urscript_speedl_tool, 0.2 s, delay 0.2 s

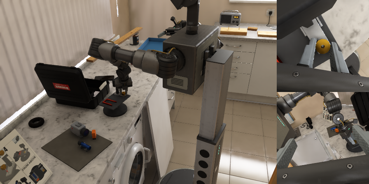R 165 571 1707, -64 7 -76, -75 17 64, 110. L -145 898 1521, -9 94 33, 97 1 25, 27. Base. Camera 1927, -2 51 86, 100 5 0

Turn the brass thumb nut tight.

speedl(in_tool([0.000, 0.000, 0.000, 0.00, 0.00, 0.00]), a=5) # right
rq_move(0) # right
speedl(in_tool([0.001, 0.003, 0.001, 0.68, -0.02, -1.86]), a=5) # left
rq_move(158) # left
set_base([0.000, 0.000, 0.00])
